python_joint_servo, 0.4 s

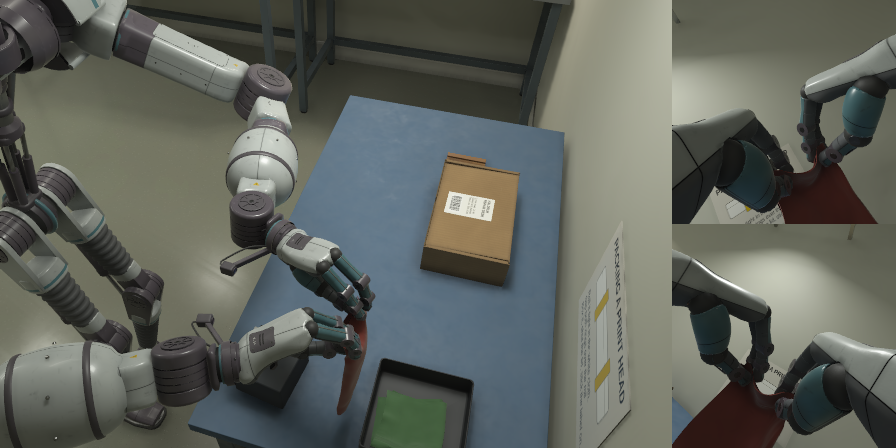R joints 67 64 -67 101 -54 -10 128, 819 -277 1131, 72 35 -60, 53 28 80, 0, tips 23 57 150, 30 75 156, 5 70 156. L joints 74 17 -77 96 -22 -55 82, 815 -201 1135, 75 -27 -60, -57 20 -80, 0, tips 23 -55 150, 30 -74 156, 6 -70 155. Torso joints 545. Base. Camera 950 -733 1939, -20 65 -74, 96 29 0
right.servo_j([1.170, 1.116, -1.172, 1.759, -0.948, -0.180, 2.234])
right.gripper.move(0.000)
right.move_thumb(0.023, 0.057, 0.150)
right.move_index(0.030, 0.075, 0.156)
right.move_middle(0.005, 0.070, 0.156)
left.servo_j([1.288, 0.296, -1.338, 1.674, -0.381, -0.951, 1.434])
left.gripper.move(0.000)
left.move_thumb(0.023, -0.055, 0.150)
left.move_index(0.030, -0.074, 0.156)
left.move_middle(0.006, -0.070, 0.155)
torso.move(0.545)
base.move(0.000, 0.000, 0.000)

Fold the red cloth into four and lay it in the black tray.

right.servo_j([1.174, 1.117, -1.177, 1.760, -0.942, -0.181, 2.229])
right.move_thumb(0.025, 0.066, 0.146)
right.move_index(0.030, 0.068, 0.155)
right.move_middle(0.006, 0.069, 0.155)
left.move_thumb(0.025, -0.066, 0.146)
left.move_index(0.029, -0.068, 0.155)
left.move_middle(0.006, -0.069, 0.155)
